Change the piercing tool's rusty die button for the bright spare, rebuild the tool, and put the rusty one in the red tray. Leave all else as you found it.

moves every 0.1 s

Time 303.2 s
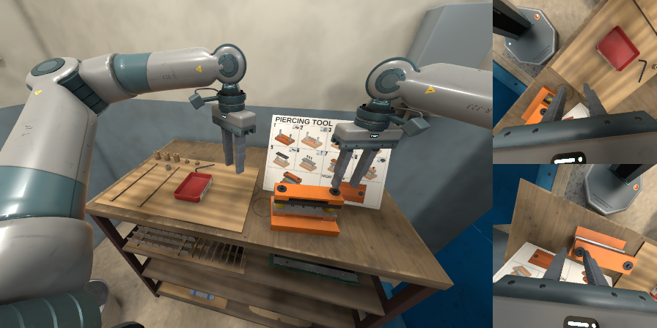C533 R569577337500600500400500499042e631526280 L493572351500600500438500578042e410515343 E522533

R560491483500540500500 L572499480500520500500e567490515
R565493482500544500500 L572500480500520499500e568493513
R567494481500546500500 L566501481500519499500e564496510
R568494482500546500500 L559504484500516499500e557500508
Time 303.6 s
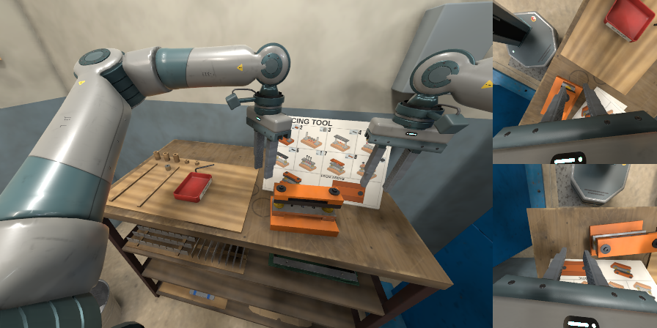C533 R588574333500600500409500542042e641524268 L514572346499600500455500590042e430511347 E522533

R567495482500545500500 L544511487500512499500e543505507
R564495482500543500500 L530517491500508499500
R555496484500537500500 L516516495
R543496487500529499500 L507510497
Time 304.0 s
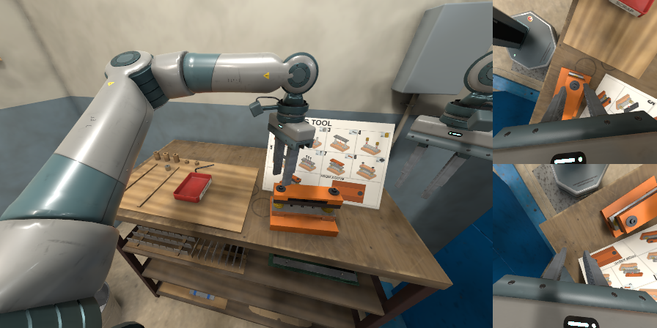C533 R607573328499600500437499578042e648525255 L525576343500600500466500594042e441513349 E522533

R528497492500519499500
hold
hold
hold
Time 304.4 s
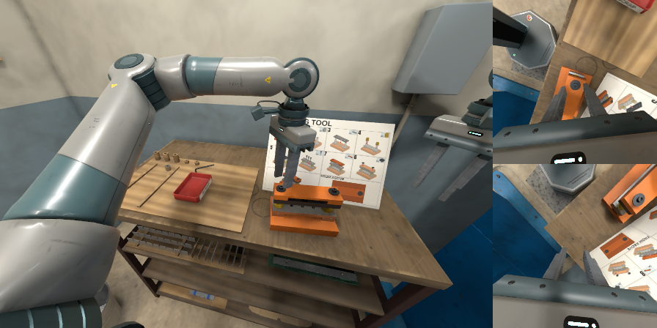C533 R614572326500600500451500587042e650525251 L526578343500600500466501594042e441514350 E522533

R501500498
hold
L500501499
L500507499
L500514499
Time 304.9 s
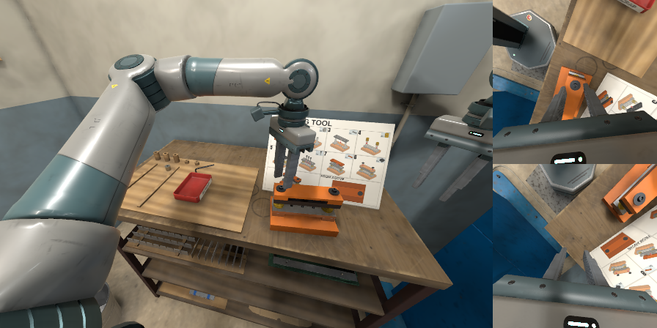C533 R614572326500600500451500587042e650525251 L525578343500600500466501594042e441514350 E522533

L501519499
L501519499
L501517499
L501512499
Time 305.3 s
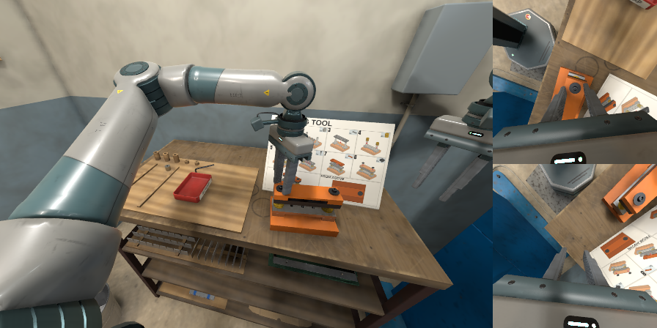C533 R614573326500600500451500587042e650525251 L526584343500600500466501594042e441517351 E522533

L500508499
hold
hold
hold
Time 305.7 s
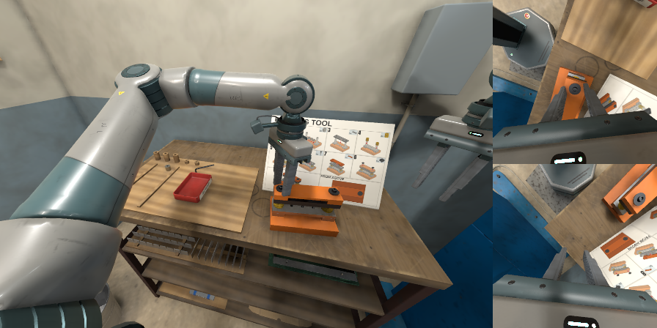C533 R614573326500600500451500587042e650525251 L526585343501600500466500594042e441518352 E522533

L500501498500500501460
L500501498500500501460
L500501498500500500471
L500501498500500500500
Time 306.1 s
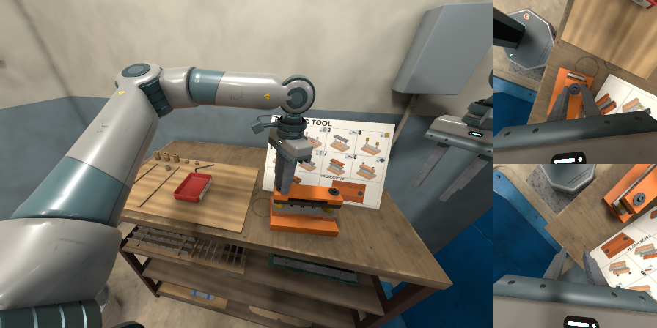C533 R614573326500600500451500587042e650525251 L526585343500600500466500594029e441518352 E522533

hold
hold
L500501498500490501500e501498499
L500501498500481501500
L500501498500472500500
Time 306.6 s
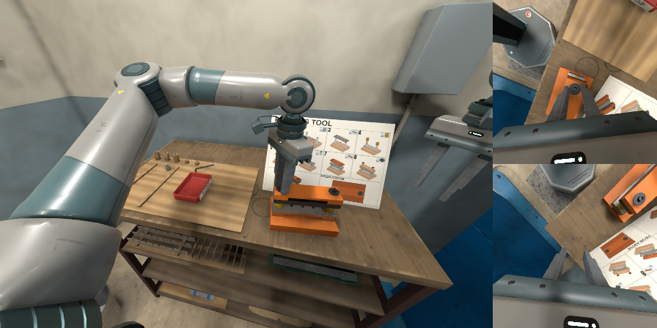C533 R614572326500600500451500587042e650525251 L525585343500600500460500592029e441517351 E522533

L501501498500469500500e501491496
L501500499500467500500
L501500499500468500500
L501500499500476500500
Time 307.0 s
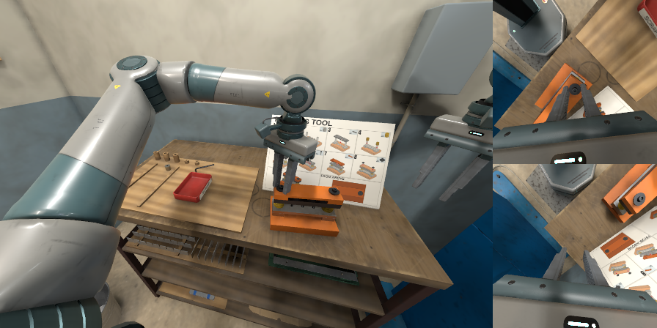C533 R614572326500600500451500587042e650525251 L526585343500600500433500574029e441514350 E522533

hold
L501500498500493500500
hold
hold
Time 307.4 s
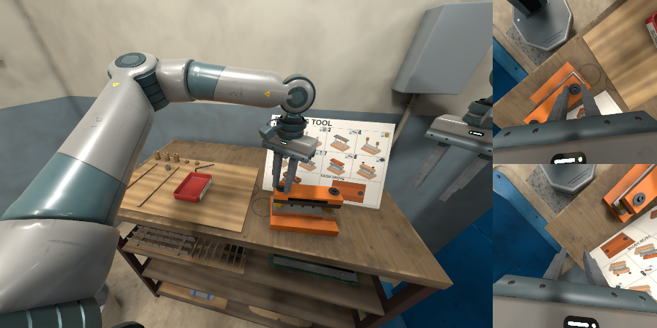C533 R614572326500600500451500587042e650525251 L525585343500600500424500565029e441513350 E522533

hold
L501500498500500500510
L501500498500500500507
hold
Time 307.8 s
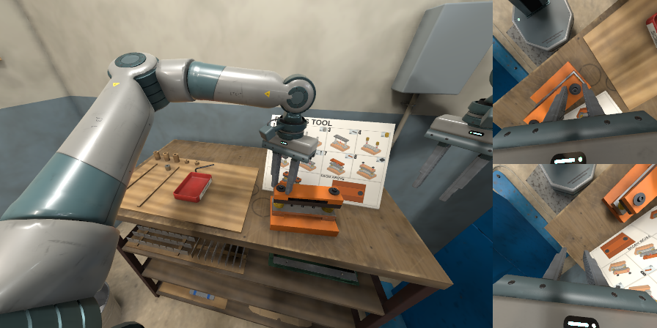C533 R614572326500600500451500587042e650525251 L526585343500600500424500565037e441513350 E522533

hold
hold
L500497499
L500495499
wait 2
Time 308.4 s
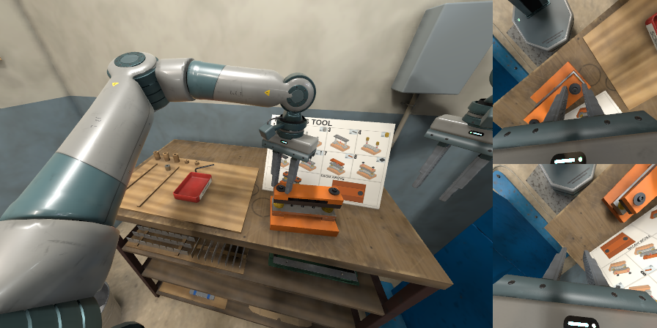C533 R614572326500600500451500587042e650525251 L525584343500600500424500565036e441513349 E522533

hold
L501498499500500500482
hold
hold
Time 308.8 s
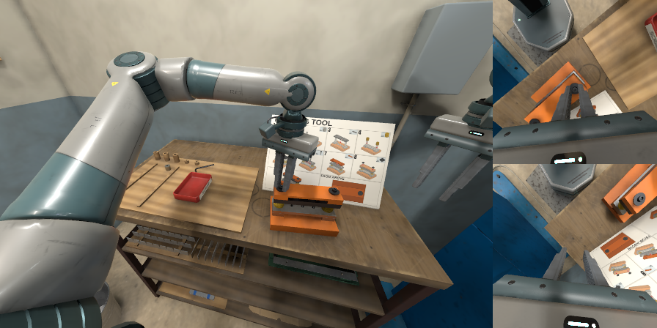C533 R614572326500600500451500587042e650525251 L525584343500600500424500565018e441513349 E522533

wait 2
L500501498
L500502498
L500503498
hold
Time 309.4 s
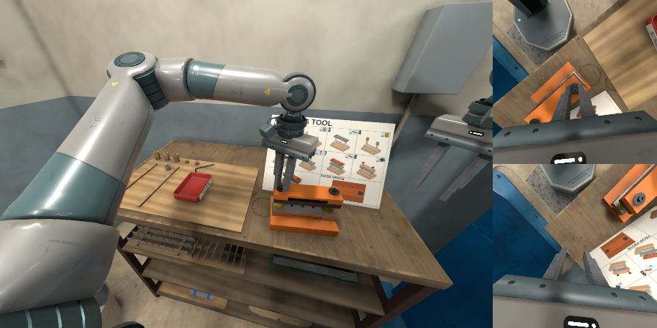C533 R614572326500600500451500587042e650525251 L525584343500600500424500565018e441513349 E522533

L501501499
L501500499500500500483
hold
hold
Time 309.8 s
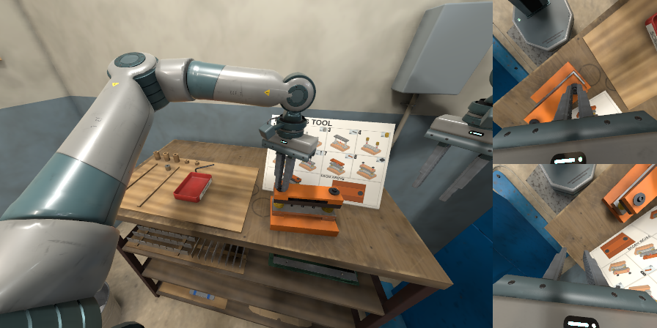C533 R614572326500600500451500587042e650525251 L525584343500600500424500565012e441513350 E522533

hold
L501501499
L501504499
L501508499
L501512499
L501516499
L501521499e503509504
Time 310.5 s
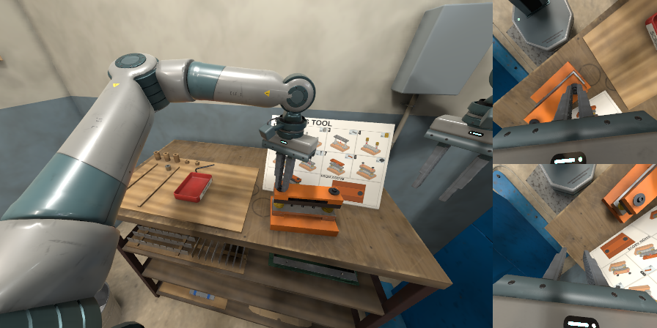C533 R614572326500600500451500587042e651525252 L526585343500600500424500565012e441514350 E522533

L501524499500499501500
L501525499499492501500
L501525499499485501500
L501525499499478500500
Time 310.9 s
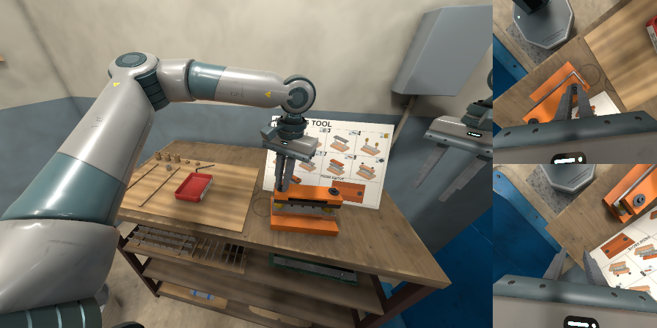C533 R614573327500600500451500587042e651525253 L526585344500600501422500563012e442513351 E522533

L501525499499474500500
L501525499499472500500
R502501501 L501501501500505500500e500502501
hold
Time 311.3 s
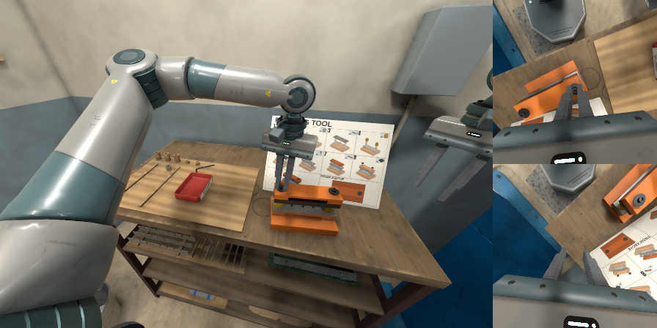C533 R614573327500600500451500587042e651526253 L526585344501600501409500542012e442512350 E522533

hold
L502501500
hold
L501500500
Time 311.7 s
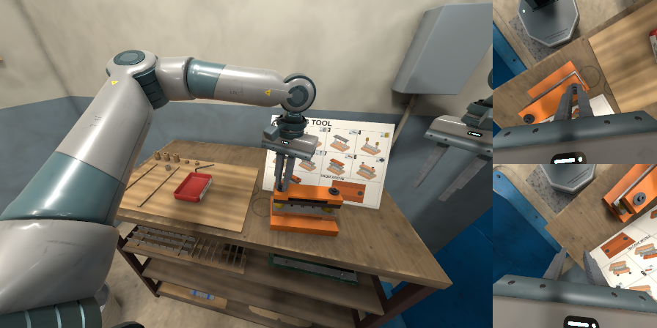C533 R614573326500600500451500587042e650525252 L526585343500600500416500554012e442512349 E522533

L501500499
L500499499
R500500498 L500501499
R500500498 L500506498500500500500
L500511498
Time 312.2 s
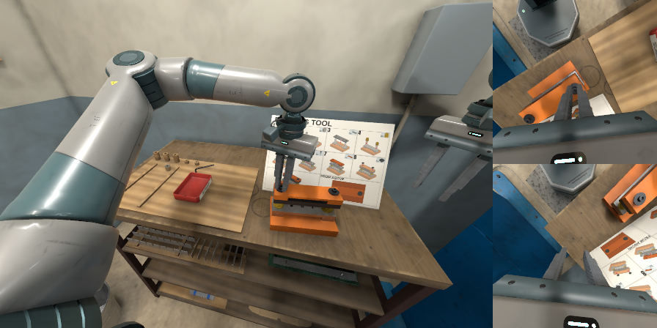C533 R614573326500600500451500587042e650525251 L525585343500600500416500555012e441512349 E522533

L500516498
L500519499500495500500
L500520499500486500500
L500520499499477501500e503503501
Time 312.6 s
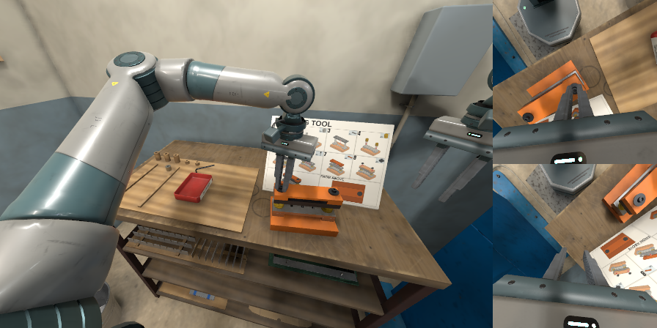C533 R614573327500600500451500587042e651525252 L526585344501600501413500549012e441513350 E522533

L500520499499470501500e503500500
L500520499499468501500e503499499
L500520499499467500500e503499499
L500520499499466500500
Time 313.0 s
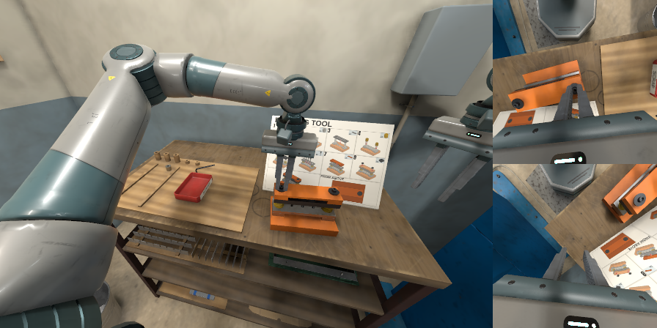C533 R614573327500600500451500587042e651525253 L526585344501600501402500519012e442510349 E522533

L500520499499466500500
L500520499499470501500
L500520498499480501500
L500517498
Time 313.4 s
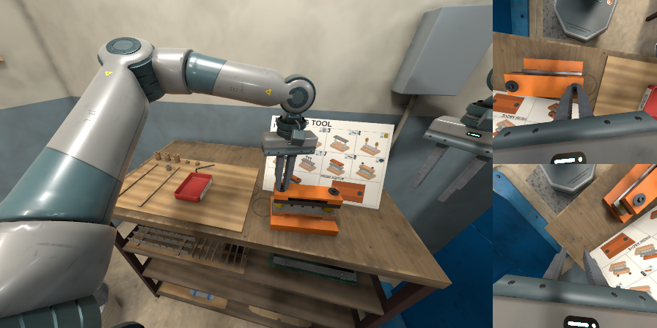C533 R614573327500600500451500587042e651525253 L526585344501600501400501492012e442507348 E522533

L500513498
L500508498
L500502498
L500499498500499500527
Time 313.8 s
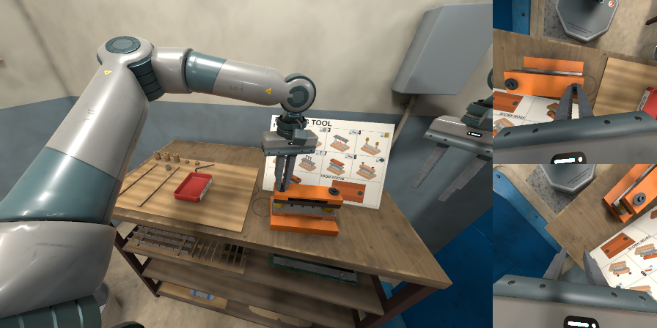C533 R614573326500600500451500587042e650525252 L526584343500600500401500488012e442507347 E522533

hold
hold
hold
L500497498
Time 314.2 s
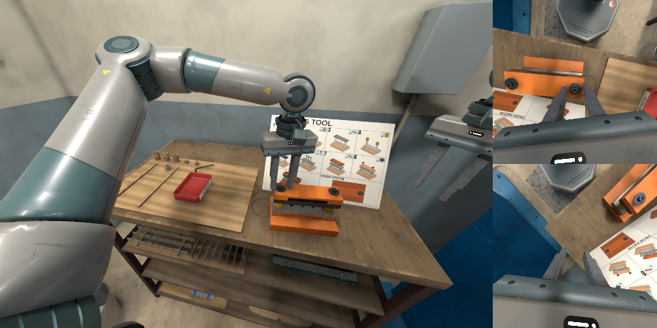C533 R614572326500600500451500587042e650525251 L525584343500600501401501487039e441507346 E522533

L501496498
L501496499
hold
hold
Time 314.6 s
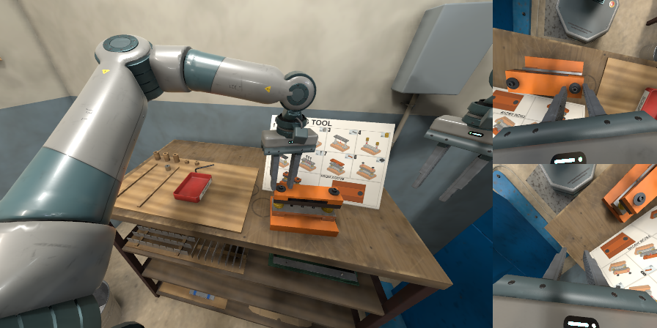C533 R614573326500600500451500587042e650525251 L525584343500600501401500487039e441506346 E522533

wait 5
L500500499
hold
hold
R501500499500517500536
R501500499500535500500 L500500498500504500500
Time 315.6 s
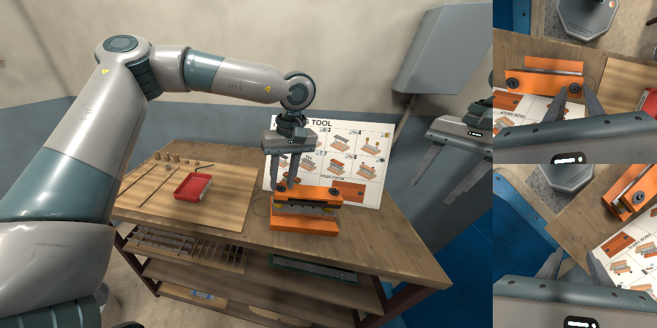C533 R614573326500600500457500590074e650525251 L525584343500600501401500487039e441506346 E522533

R500500499500550500500 L501499498500523501500e502507504
R500500498500554500500 L501499498500546501500
R500500498500541500500 L501499499500565501500e502520510
L501500499499574500500
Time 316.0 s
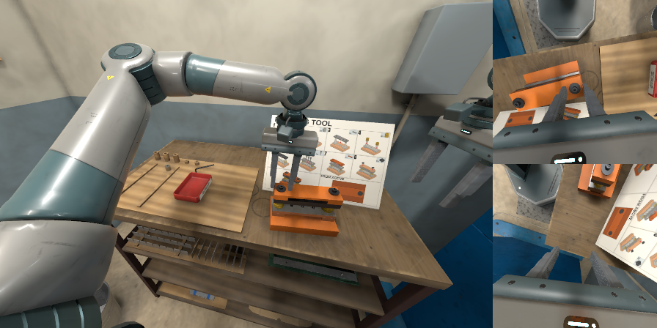C533 R614573326500600500506500600078e650523251 L525583343500600500405500532039e441509348 E522533

L500503499500577500500e501525512
L500506499500575500500
L500506499500556500500
L501504499500533500461
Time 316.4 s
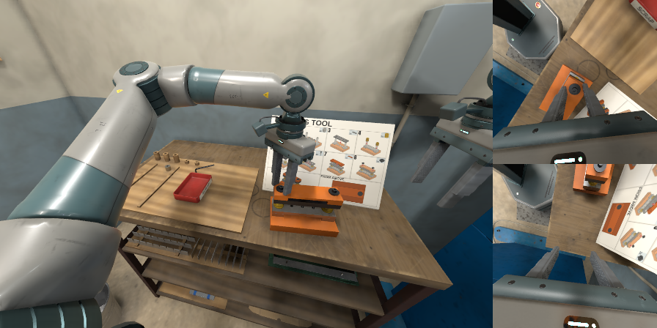C533 R614573326500600500511500599078e650523251 L525585343500600500450500587038e441517351 E522533

hold
hold
hold
L500500499501497500500
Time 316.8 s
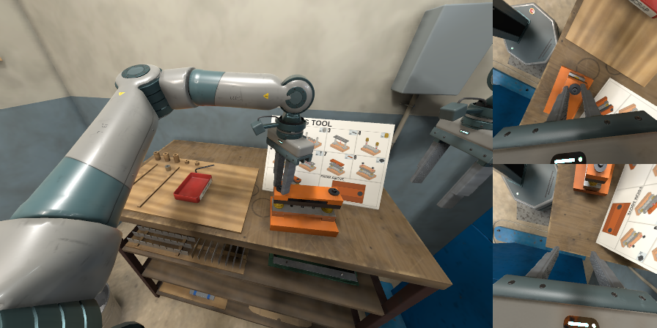C533 R614573326500600500511500599078e650523251 L525585343500600500456500590029e441518352 E522533

L500500499501477500500e501492496
L500500499500455501500
L500500499500436501500e501480491
L500500499500426501500
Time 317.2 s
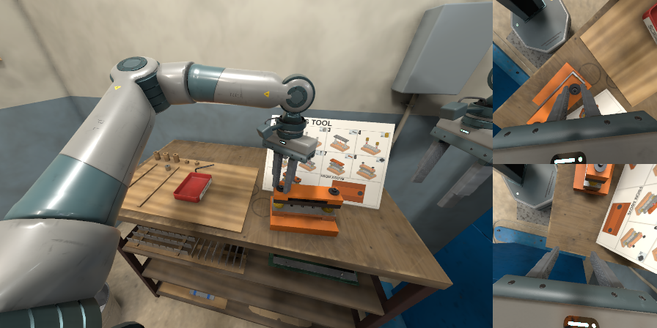C533 R614573326500600500511500599078e650523251 L525585343500600499422500563029e441515350 E522533

L500500499501422500500
L500500499501421500500e502477489
L500500499501421500500
L500500499500421501500e505474486
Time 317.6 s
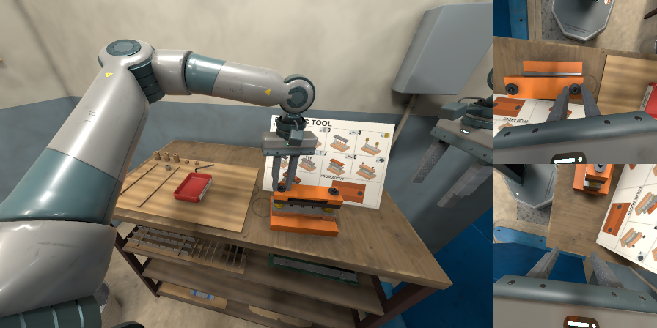C533 R614573326500600500511500599078e650523251 L525585343500600500401500485029e441508347 E522533

L500500499500421501500
L500500499500421501500e506473484
L500500499500421500500
R501500499501501500500 L500500499501421500500e508472482
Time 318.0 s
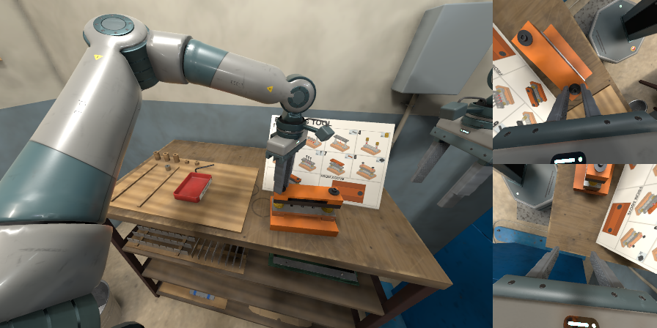C533 R614573326500600500511500599078e650523251 L525585343500600500444500417029e442500342 E522533

L500500499501421501500
L500500499500421501500e512471479
R500500499500500500500 L500500499500421501500
L500499499500421500500
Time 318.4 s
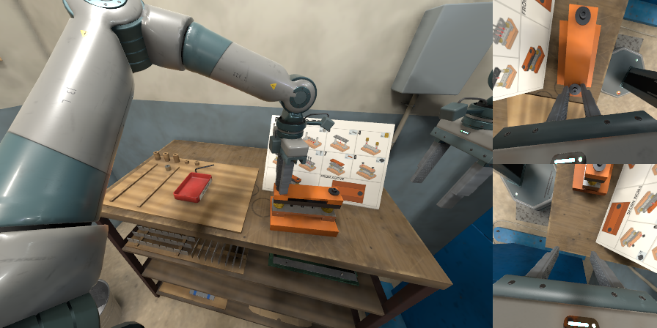C533 R614573326500600500512500599078e650523251 L525585343500600499524499403029e445491336 E522533

R500499499 L500499499501421500500e516470474
L500499499501421501500
L500499499501421501500e522469469
L500499499501421501500
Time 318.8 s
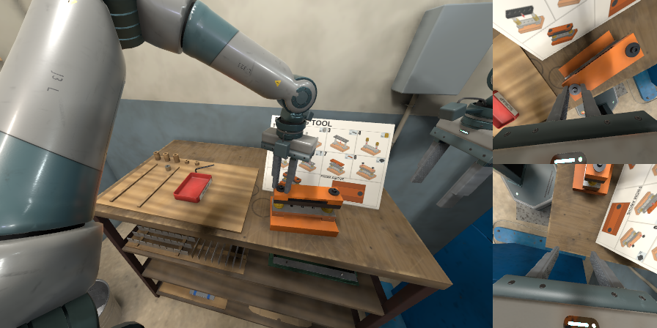C533 R614573326500600500511500599078e650523251 L525585343500600499588499452029e449482328 E522533

L500499499501421501500
L500499499501421501500e530473464
L500499499500421501500
L500499499500425501500
